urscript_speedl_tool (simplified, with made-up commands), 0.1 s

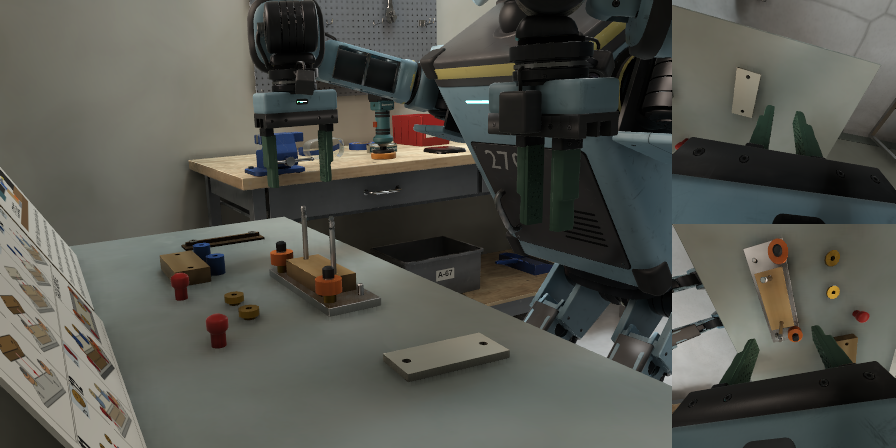R -58 121 897, 0 100 0, -89 0 -45, 72. L 189 122 562, 0 100 0, 45 0 -89, 27. Base. Camera 290, -1 21 98, 100 5 0

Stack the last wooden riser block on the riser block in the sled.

right: speedl(in_tool([-0.170, 0.128, 0.081, 0.00, 0.00, 0.00]), a=5)
right: rq_move(87)
left: speedl(in_tool([0.000, 0.000, 0.000, 0.00, 0.00, 0.00]), a=5)
left: rq_move(193)
set_base([0.000, 0.000, 0.00])
